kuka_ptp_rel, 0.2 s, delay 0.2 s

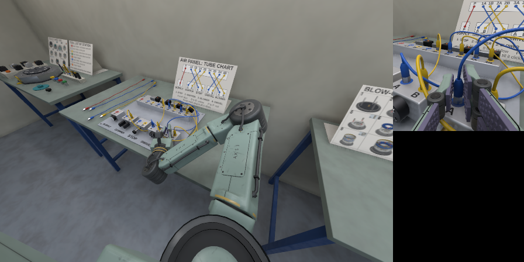R joints 10 103 -118 138 2 -105 -61, 650 310 900, 95 30 -9, 30 -95 3, 12. Torso joints 620. Base. Camera 235 25 1354, 69 21 -69, 30 -95 0

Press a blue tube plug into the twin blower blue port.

PTP_REL {A1 -0.01, A2 -0.03, A3 -0.03, A4 -0.10, A5 0.03, A6 0.11, A7 0.01}
GRIP(27.0)
